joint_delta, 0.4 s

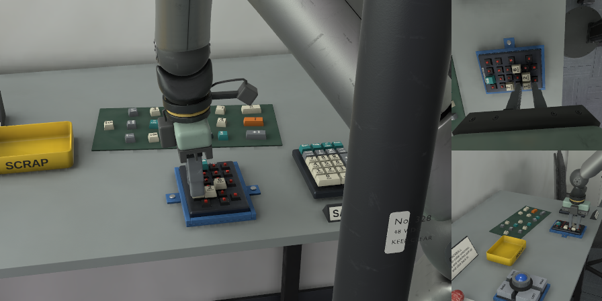R joints -55 42 -36 110 31 39 91, 475 204 49, 1 -6 -100, -100 0 -1, 22. Torso joints 515. Camera -424 318 647, 84 -15 -51, -18 -98 0

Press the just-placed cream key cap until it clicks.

R508491498511497496489478
